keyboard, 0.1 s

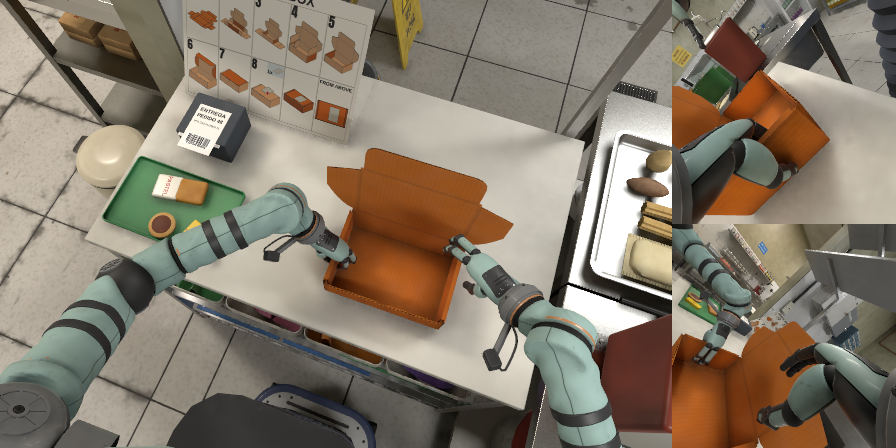R 187 765 234, -22 90 38, -44 -44 78, 55, tips 13 7 104, 18 74 105, 4 75 105. L -19 955 306, 1 100 0, -95 0 33, 3, tips 14 -34 103, 18 -49 105, 4 -50 103. Base. Camera 978, -2 93 38, 100 2 0

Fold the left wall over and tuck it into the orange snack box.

R> a6 r14 w5 e4 x11 thumb 0 3 0 index 0 3 0 middle 0 4 0 L> x3
